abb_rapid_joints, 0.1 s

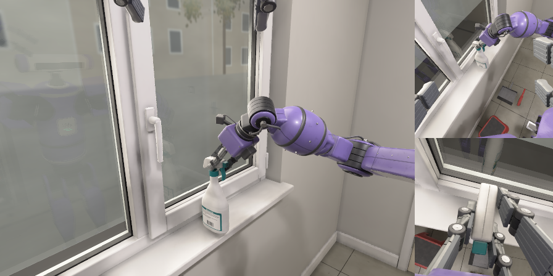R joints 65 52 -30 108 -134 92 48, 660 -166 1205, 66 2 -75, 3 -100 1, 23. L joints 84 87 0 110 -56 89 16, 366 173 1583, 49 -68 -55, -80 -60 4, 128. Torso joints 538. Camera 127 396 1527, 68 -67 -29, -71 -71 -2
T_ROB_R: MoveAbsJ [65.2,51.9,-30.3,107.7,-133.9,92.0,47.9], vmax, fine, tool0;
T_ROB_R: g_MoveTo 23.1;
T_ROB_L: MoveAbsJ [83.9,87.1,-0.2,109.8,-56.2,88.7,16.5], vmax, fine, tool0;
T_ROB_L: g_MoveTo 128.0;
Set_torso [538.2];

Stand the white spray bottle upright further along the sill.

T_ROB_R: MoveAbsJ [67.9,46.2,-32.6,107.9,-136.6,94.6,50.7], vmax, fine, tool0;
T_ROB_R: g_MoveTo 13.2;
T_ROB_L: MoveAbsJ [83.5,87.1,0.1,109.8,-56.1,88.6,16.4], vmax, fine, tool0;
